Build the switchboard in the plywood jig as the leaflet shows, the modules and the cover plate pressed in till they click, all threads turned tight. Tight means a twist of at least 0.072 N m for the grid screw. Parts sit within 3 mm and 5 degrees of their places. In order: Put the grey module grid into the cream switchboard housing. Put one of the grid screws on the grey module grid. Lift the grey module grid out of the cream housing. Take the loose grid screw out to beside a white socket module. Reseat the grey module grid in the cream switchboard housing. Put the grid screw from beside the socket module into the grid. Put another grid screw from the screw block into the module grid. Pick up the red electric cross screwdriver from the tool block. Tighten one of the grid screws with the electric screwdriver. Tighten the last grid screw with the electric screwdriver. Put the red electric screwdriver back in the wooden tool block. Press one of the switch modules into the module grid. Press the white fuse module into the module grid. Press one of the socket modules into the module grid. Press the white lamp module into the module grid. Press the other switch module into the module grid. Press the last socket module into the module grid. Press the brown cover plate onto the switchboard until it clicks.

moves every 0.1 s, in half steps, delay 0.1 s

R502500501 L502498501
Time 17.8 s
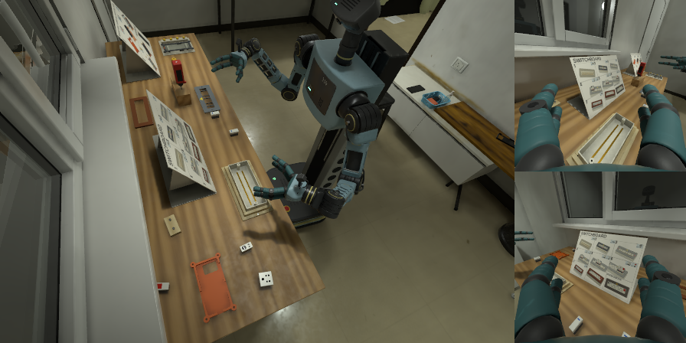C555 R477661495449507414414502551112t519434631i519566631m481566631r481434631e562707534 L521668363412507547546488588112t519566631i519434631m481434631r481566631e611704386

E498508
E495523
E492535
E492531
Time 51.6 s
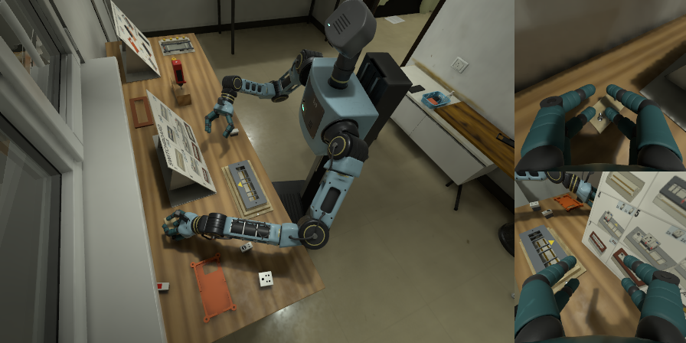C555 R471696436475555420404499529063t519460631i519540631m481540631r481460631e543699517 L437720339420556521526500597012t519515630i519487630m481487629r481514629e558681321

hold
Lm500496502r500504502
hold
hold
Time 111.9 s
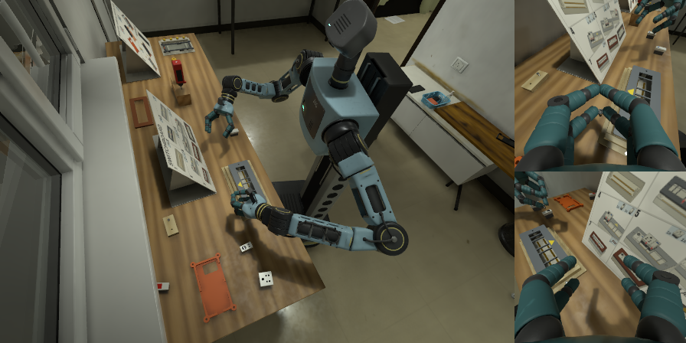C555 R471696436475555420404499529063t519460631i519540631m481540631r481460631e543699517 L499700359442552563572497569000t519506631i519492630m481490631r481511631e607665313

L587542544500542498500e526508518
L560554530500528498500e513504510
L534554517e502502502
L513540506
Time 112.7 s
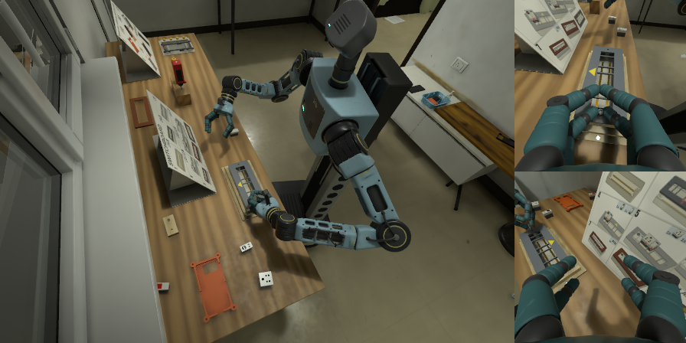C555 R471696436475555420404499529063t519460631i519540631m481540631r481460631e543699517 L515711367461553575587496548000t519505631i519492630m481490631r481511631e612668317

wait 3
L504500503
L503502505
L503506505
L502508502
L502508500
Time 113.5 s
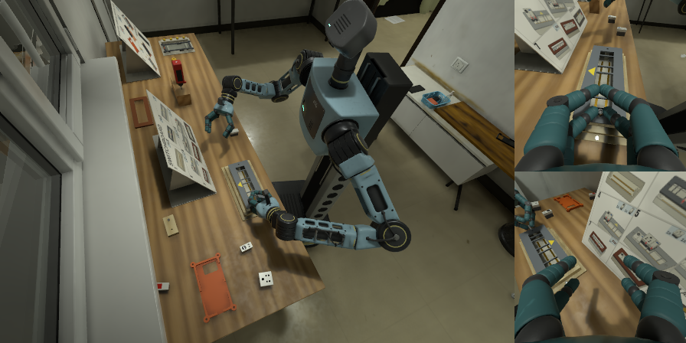C555 R471696436475555420404499529063t519460631i519540631m481540631r481460631e543699517 L515711367461553575587496548000t519505631i519492630m481490631r481511631e612668317

L502506500
hold
hold
hold
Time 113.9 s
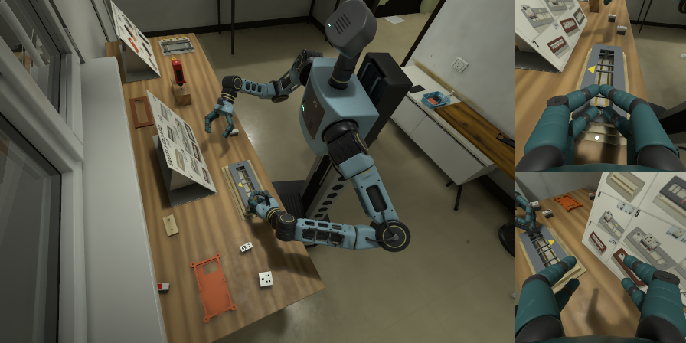C555 R471696436475555420404499529063t519460631i519540631m481540631r481460631e543699517 L515713367461553575587496548000t519505631i519492630m481490631r481511631e612669317

hold
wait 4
L502502502
hold
L500504502
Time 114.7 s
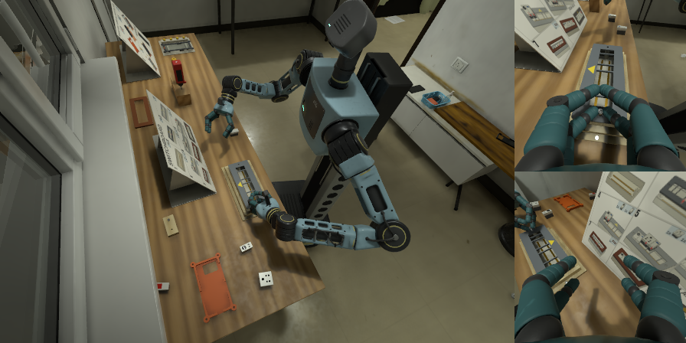C555 R471696436475555420404499529063t519460631i519540631m481540631r481460631e543699517 L515713367461553575587496548000t519505631i519492630m481490631r481511631e612669317

L500504500
L500504500
L502504500
hold
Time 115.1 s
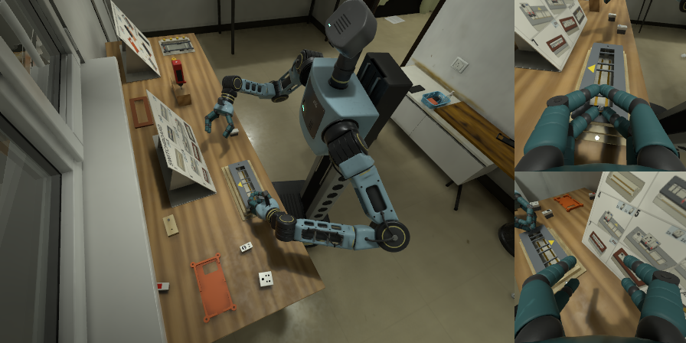C555 R471696436475555420404499529063t519460631i519540631m481540631r481460631e543699517 L515714367461553575587496548000t519505631i519492630m481492631r481509631e611669317

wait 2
Lt500500499i500502499m500503499r500497499
Lt500506500i500496500m500497500r500503500
Lt500513501i500490501m500490501r500509501
Lt500513501i500488501m500488500r500511500
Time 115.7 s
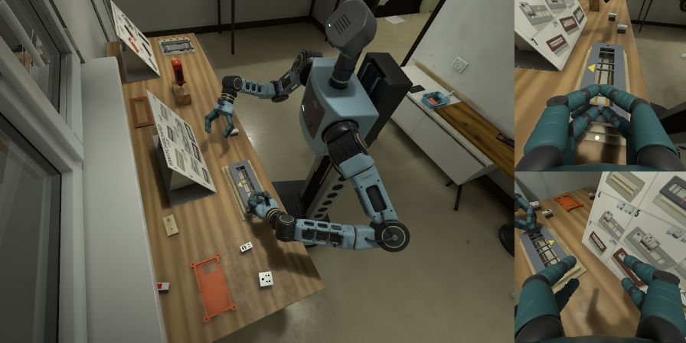C555 R471696436475555420404499529063t519460631i519540631m481540631r481460631e543699517 L515714367461553575587496548000t519507630i519492630m481492631r481510631e611669317

Lm500487501
Lm500488501r500505500
Lm500490501
hold
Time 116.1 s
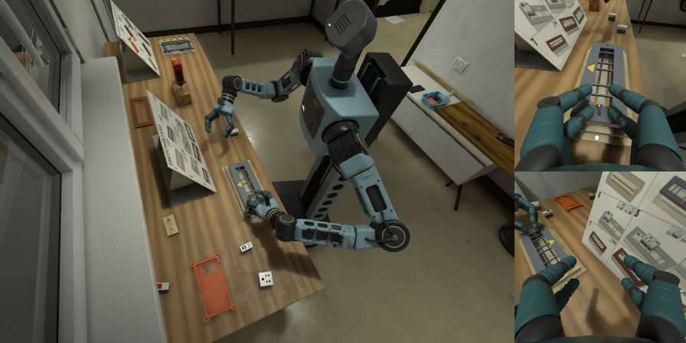C555 R471696436475555420404499529063t519460631i519540631m481540631r481460631e543699517 L515714367461553575587496548022t519519631i519481631m481483630r481520631e611669317

Lm500493501
hold
hold
R513500482498494500500t500512500i500488500m500488500r500512500 L500478500t500498499i500503499m500501500r500497499
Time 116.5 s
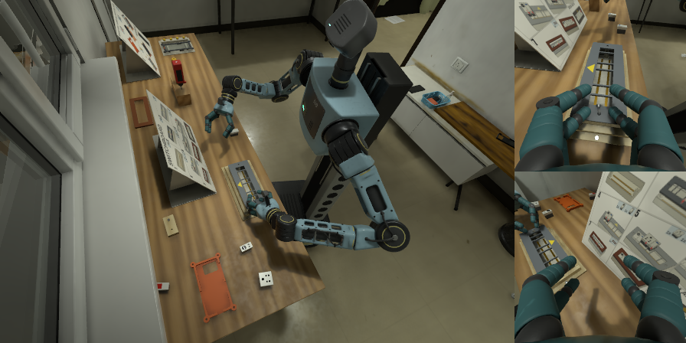C555 R471696436475555420404499529063t519460631i519540631m481540631r481460631e543699517 L515714367461553575587496548024t519520631i519480631m481478631r481520631e611669317

R528504459494484499500 L496456499t500494498i500508497m500507498r500492497
R544506431492474499500t500512500i500488500m500488500r500512500 L479438493t500491497i500513496m500513496r500487496
R556508415488466498500t500512500i500488500m500488500r500512500 L456432484500498502500i500512496m500513496r500488496
R564510400486460496500t500512500i500487500m500488500r500512500 L429434474t500504502i500495502m500498502r500505502
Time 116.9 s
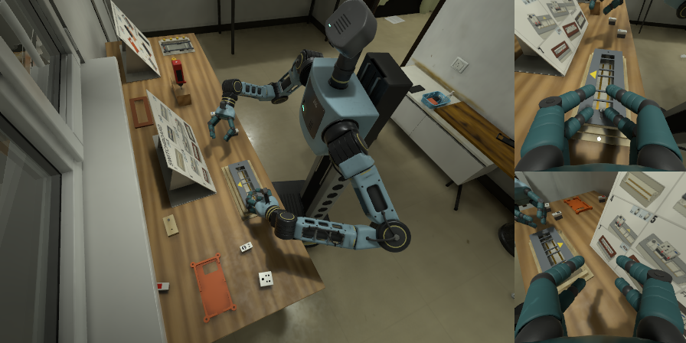C555 R476697429483553417402501520040t519472631i519528631m481529631r481471631e542700515 L513707366461553575587496549009t519513629i519488628m481485629r481512628e611668317

R567510394486458496500t500502500i500497500m500497500r500503500e484514439 L410438467500496502500e416464452
R567512392486456496500t500510497i500484495m500484495r500515496 L398442464499496504500t500507502e402448448
R567510394486456498500t500503500i500496500m500495500r500505500 L394446461
R564510404488460498500t500513495i500481493m500482493r500518493 L404450465497494504500
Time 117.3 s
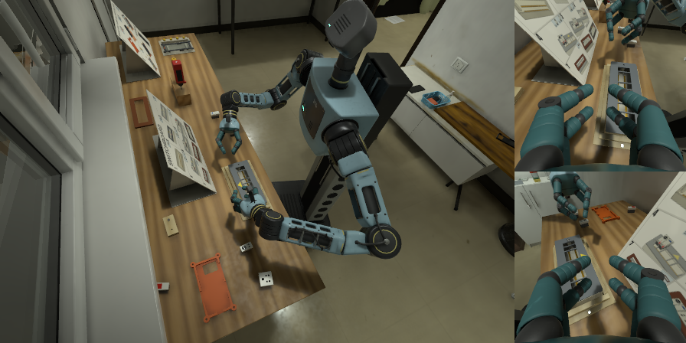C555 R487699411505547412400503496018t519482630i519517630m481517630r481482630e540702506 L498697361459553575587497549020t519519631i519482631m481482631r481518631e598663309

R556508415488466498500t500499501i500502502m500502502r500499502 L416456466e421438475
R551506424490470499500t500498501 L424460467497492504500e439486492
R554506417488468498500i500508503 L420458465e439534506
R559510405488462498500 L416458468497494504500e429562517
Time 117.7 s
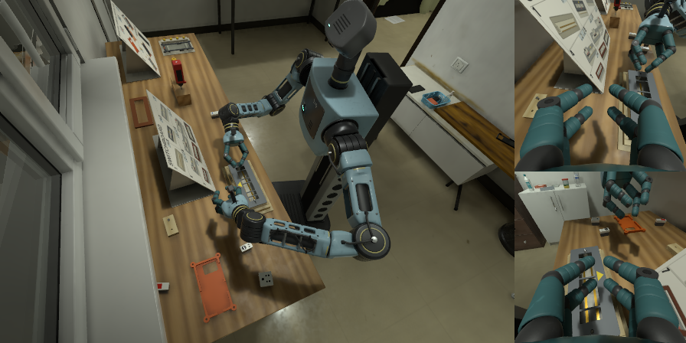C555 R496700397523541412403503477013t519485631i519514630m481514630r481486630e537702496 L484690355457553573586498552022t519519631i519481631m481481631r481519631e584654304

R565510396486460498500r500498500 L423462475
R567512392486458498500 L438468483
R567514396486460498500 L461478493498498502500
R564520402488462498500
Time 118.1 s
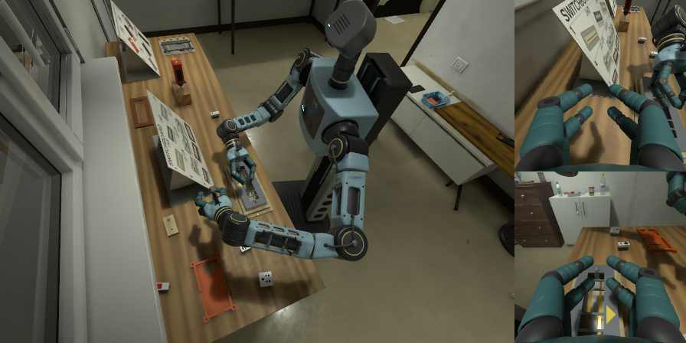C555 R506702379543534416411502455017t519484631i519516631m481516631r481484631e533701483 L472685351455553572585499553022t519519631i519481631m481481631r481519631e574662307

R548532430490472499500
R530542460
R514536486
hold
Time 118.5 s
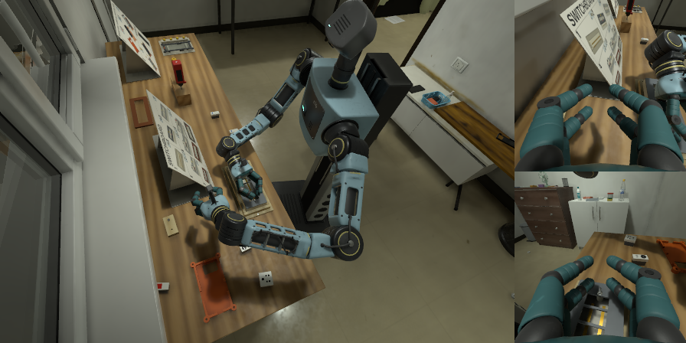C555 R514707368556529422419500442017t519484631i519516631m481516631r481483631e531697470 L470684350455553572584500554022t519519631i519481631m481481631r481519631e571664308

hold
hold
hold
hold
hold
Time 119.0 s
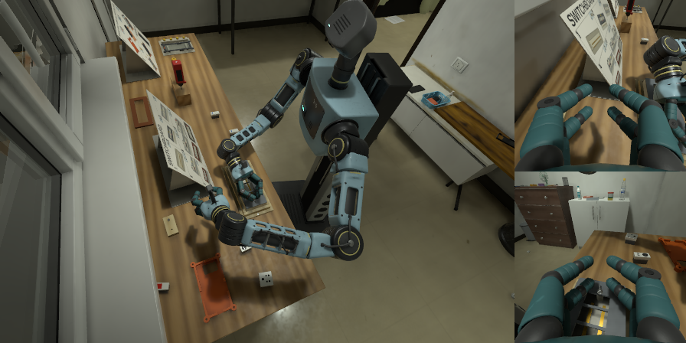C555 R514709368556529422419500442017t519484631i519516631m481516631r481483631e532697470 L470684350455553571584500554022t519519631i519481631m481481631r481519631e571664308

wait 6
R501508504
R501516504
R501520504
R502518502
R502514502
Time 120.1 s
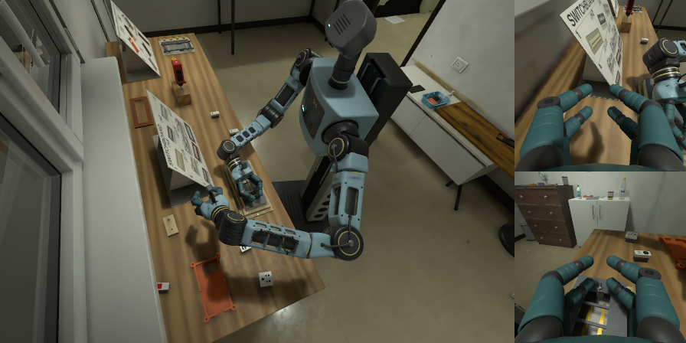C555 R514711368556529422419500442017t519484631i519516631m481516631r481483631e532698470 L470684350455553571584500554022t519519631i519481631m481481631r481519631e571664308

R502512502
hold
hold
hold
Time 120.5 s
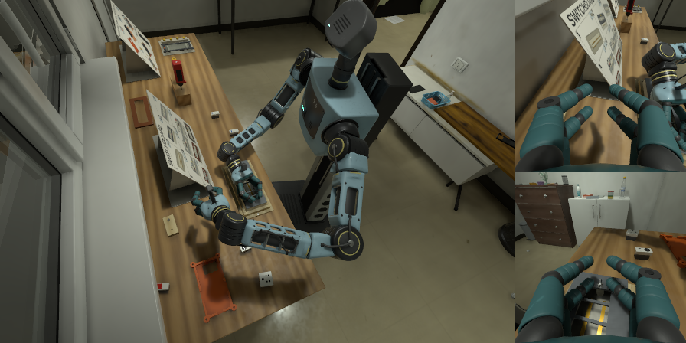C555 R514714368556529422419500442017t519484631i519516631m481516631r481483631e533698470 L470684350455553571584500554022t519519631i519481631m481481631r481519631e571664308

hold
hold
R502500500
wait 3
Rt500505500i500495500m500494500r500505500
hold
Rt500505500i500495500
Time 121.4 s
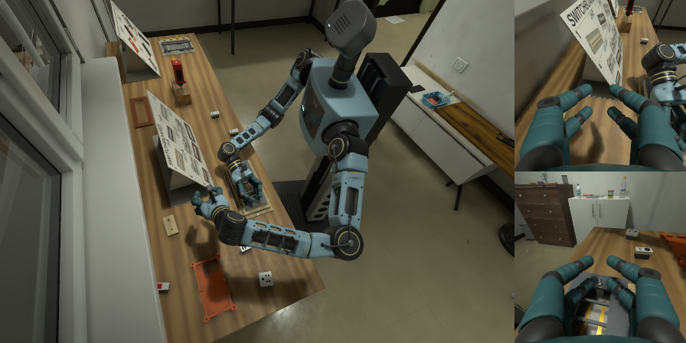C555 R514714368556529422419500442015t519484631i519516631m481516631r481484631e533698470 L470684350455553571584500554022t519519631i519481631m481481631r481519631e571664308

Rt500505500i500495500m500494500r500505500
Rt500505500i500495500m500494500r500505500
Rt500505500i500495500m500497500r500505500
Rt500505500i500495500m500500499r500499500
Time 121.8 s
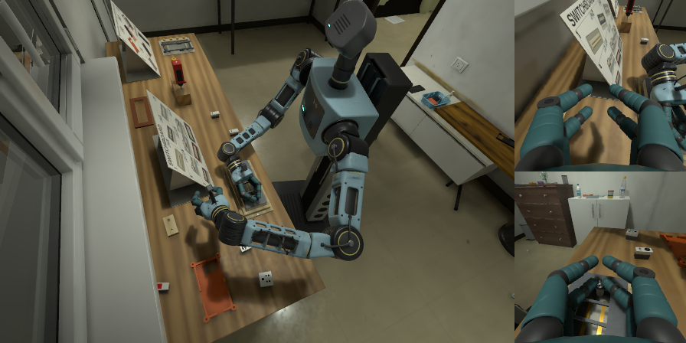C555 R514714368556529422419500442003t519491631i519510631m481510632r481489631e533698470 L470684350455553571584500554022t519519631i519481631m481481631r481519631e571664308

Rt500501499i500498499m500495498r500504498
Rt500501499i500497498m500492497r500506498
Rr500506498
hold
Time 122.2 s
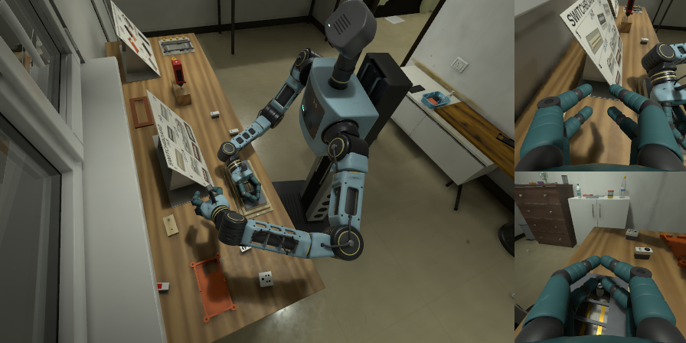C555 R514714368556529422419500442000t519493631i519507631m481509632r481489631e533698470 L470684350455553571584500554022t519519631i519481631m481481631r481519631e571664308

Rm500494498
hold
Re487494504
Re469488518
